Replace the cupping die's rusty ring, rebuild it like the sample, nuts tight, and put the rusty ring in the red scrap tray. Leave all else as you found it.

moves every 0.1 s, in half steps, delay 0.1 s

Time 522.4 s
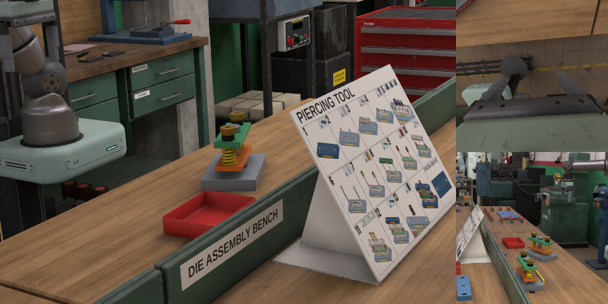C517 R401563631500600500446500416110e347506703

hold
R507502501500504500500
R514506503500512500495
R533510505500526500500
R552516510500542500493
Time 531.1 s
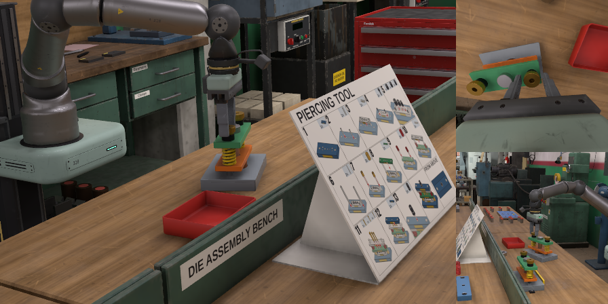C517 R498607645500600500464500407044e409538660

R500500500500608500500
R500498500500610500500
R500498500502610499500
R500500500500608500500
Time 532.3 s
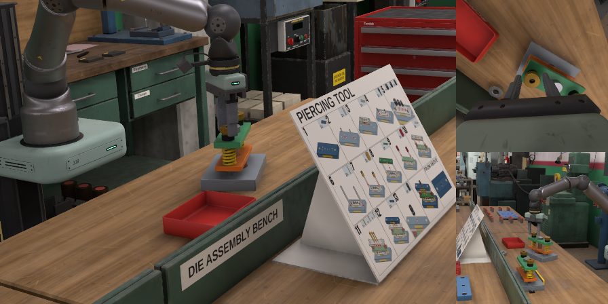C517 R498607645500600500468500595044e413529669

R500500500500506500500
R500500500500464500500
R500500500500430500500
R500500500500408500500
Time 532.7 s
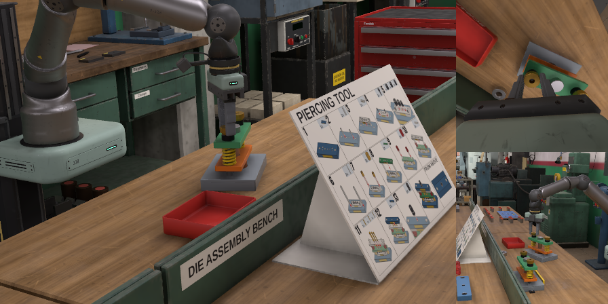C517 R498607645500600500462500592032e413529669

R500500500500396500500
R500500500500392500500
R500500500500392500500
R500500500502392499500
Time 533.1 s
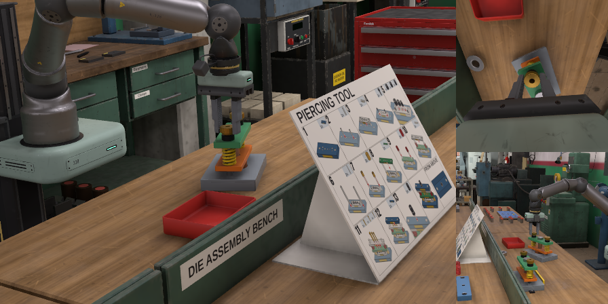C517 R498607645500600500407500537032e411534664

R500500500502392499500
R500500500500392500500
R498500501500390500500
R498500501502390499500
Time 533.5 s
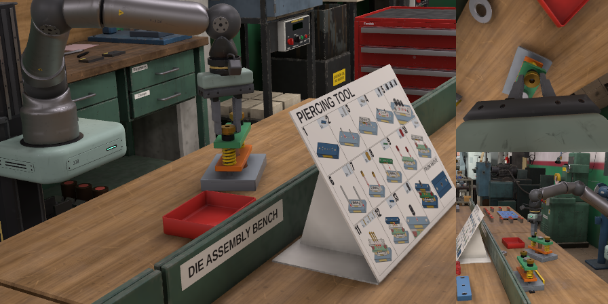C517 R498607645500600500410500457032e409539660

R498500501500390500500
R498500501500390500500
R498500501502392499500
R498500501500392500500
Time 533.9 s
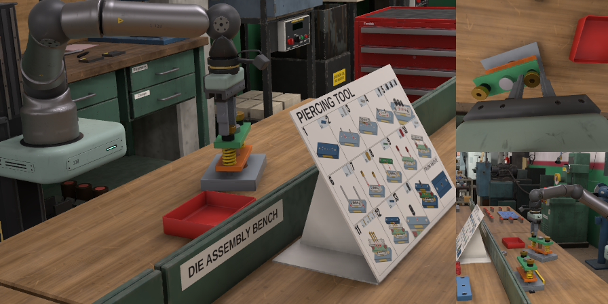C517 R498607645500600500472500404032e408545656

R498500501500390500500
R498500501500390500500
R498500501500390500500
R498500501500390500500
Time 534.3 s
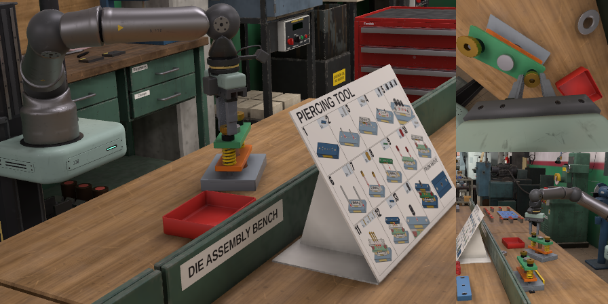C517 R498607645500600500553500415032e407550653

R498500501500392500500e501528488
R497500499500392500500
R499500498500390500500e504500500
R500500500500390500500
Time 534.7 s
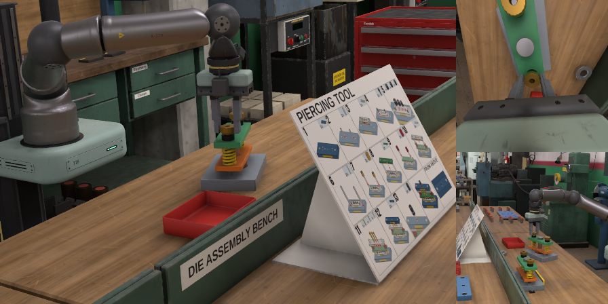C517 R498607645500600500598500482032e408556650

R500500500500394500500e501496502
R499500498500402500500e499492503
R499500498500418500500
R499500498500452500500
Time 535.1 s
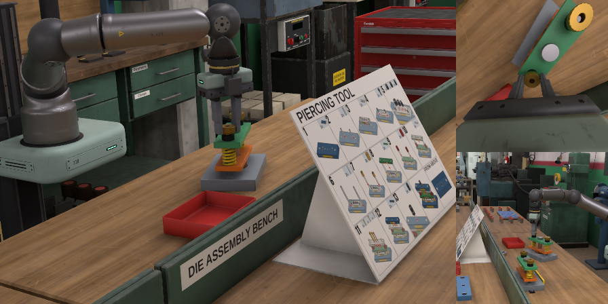C517 R498607645500600500583500556032e408555651

hold
hold
hold
R500500500500502500512
R500500500500510500500
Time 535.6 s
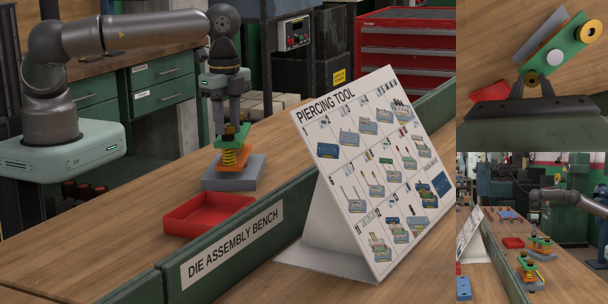C517 R498607645500600500574500567032e408555651

R500500500500538500500
R500500500500570500500
R500500500500592500500
R500500500500604500500
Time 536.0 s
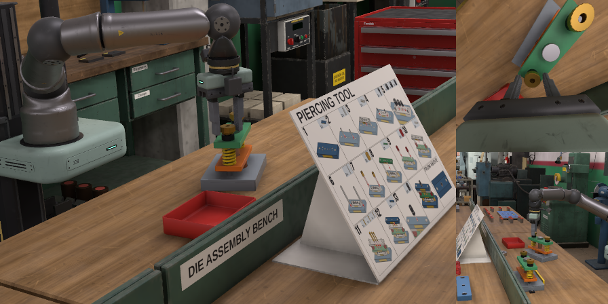C517 R498607645500600500590500543044e408553651

R500500500498608501500
R501498502500608500500
R501500502500608500500
R500500500500610500500
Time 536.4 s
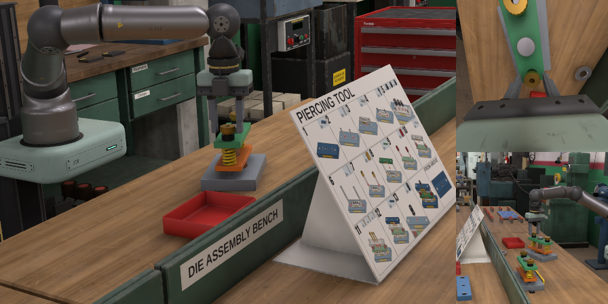C517 R498607645500600500593500464044e408547654

R500500500500610500500
R499500498500608500500
R500500500500608500500
R500498500500610500500
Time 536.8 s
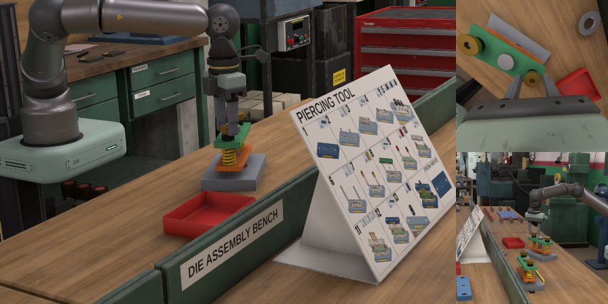C517 R498607645500600500536500407044e408542658

R500500500500610500500
R500500500500608500500
R500500500500608500500
R500500500500608500500
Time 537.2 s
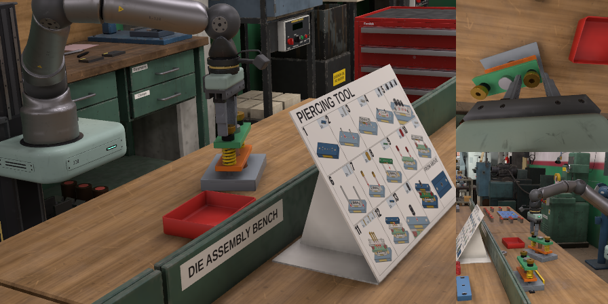C517 R498607645500600500454500411044e410536662

R500500500500608500500
R500498500500608500500
R500498500502610499500e503490512
R500500500500610500500e500496504
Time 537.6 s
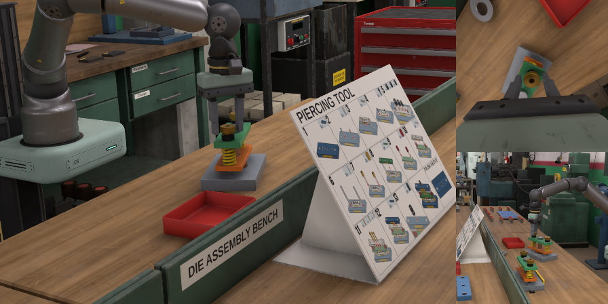C517 R498607645500600500403500474044e412531667

R499502498500610500500e500500500
R501500502500608500500e497500499
R500500500500608500500e499498503
R500500500500606500500e500500500
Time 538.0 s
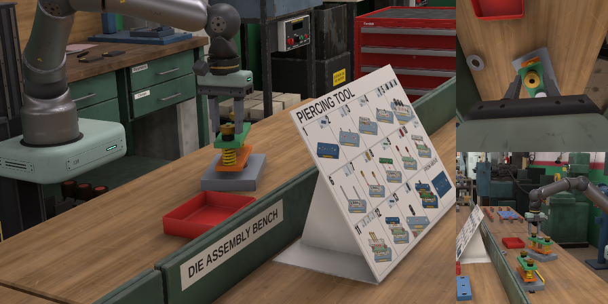C517 R498607645500600500416500555044e412531667

R501500502500598500500
R500500500500582500476
R500500500500546500500
R499500498500506500500
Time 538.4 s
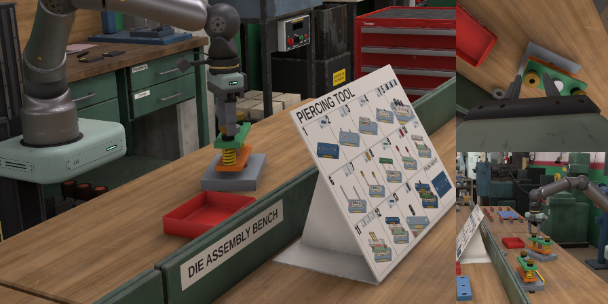C517 R498607645500600500475500597036e413529669

R497500499500464500500
R498500501500430500500
R498500501500408500500
R500500500500396500500
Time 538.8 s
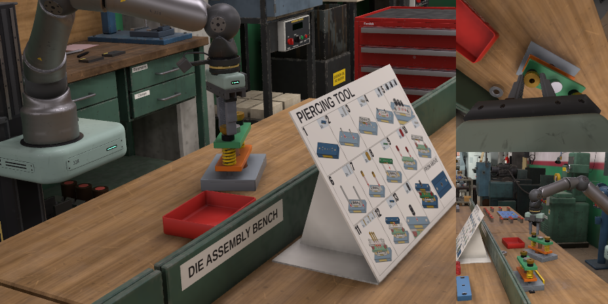C517 R498607645500600500454500589032e412531667

R499500498500392500500
R499500498500390500500
R499500498500390500500
R500500500500392500500
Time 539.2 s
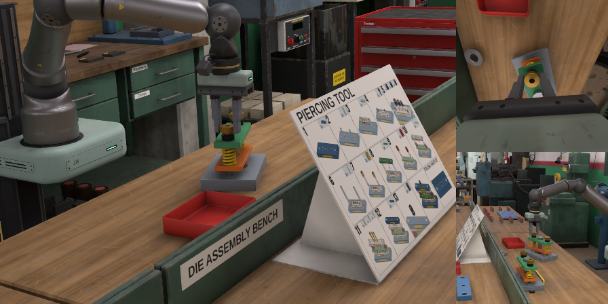C517 R498607645500600500404500528032e410536662

R500500500500392500500
R500500500500390500500
R499500498502390499500
R500500500502392499500
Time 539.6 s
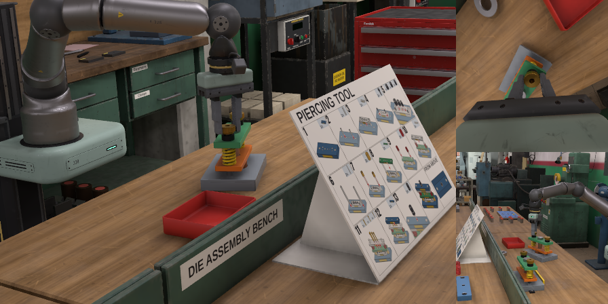C517 R498607645500600500415500447032e409542658

R500500500500392500500
R500500500500390500500
R500500500502390499500e495532483
R500500500502392499500
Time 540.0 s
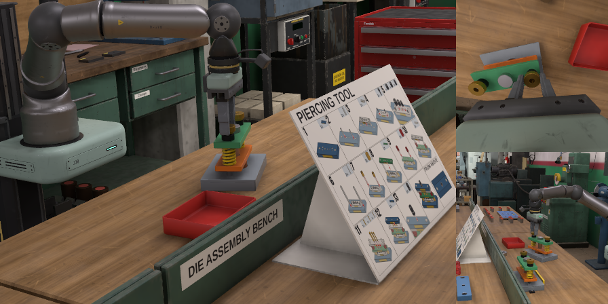C517 R498607645500600500483500402032e408547654

R500500500500392500500
R500500500500390500500
R500500500500390500500
R500500500500392500500
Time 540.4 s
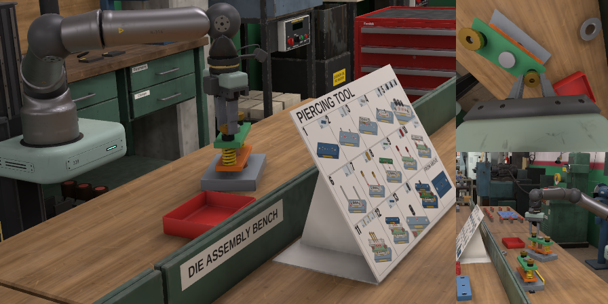C517 R498606645500600500561500421032e408553652

R500500500500390500500e499504498
R500500500500390500500
R500500500500390500500e499494503
R498500501500394500500
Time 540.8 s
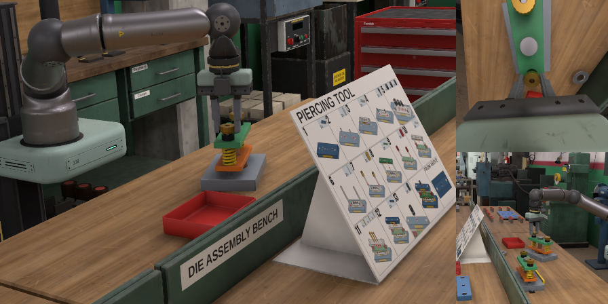C517 R498606645500600500600500493032e408555651

R498500501500404500500
R498500501500418500500e499504498
R498500501500452500500
R498500501500484500500
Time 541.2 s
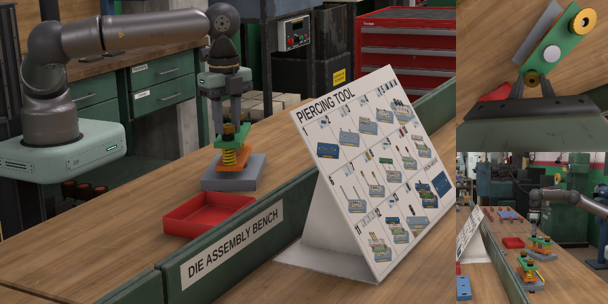C517 R498606645500600500579500561032e408555651

hold
hold
R498500501501502502512
R498500501501510502500
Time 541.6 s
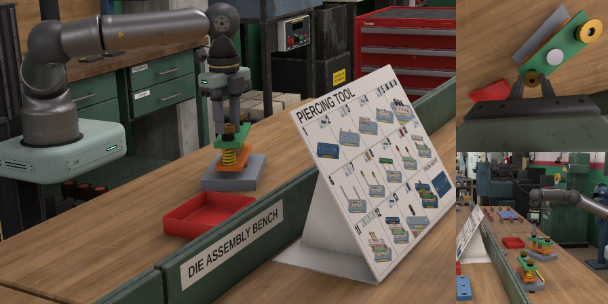C517 R498606645500600500574500567032e408555651

R500500500500538500500
R500500500500570500500
R500500500500592500500
R500498500500604500500
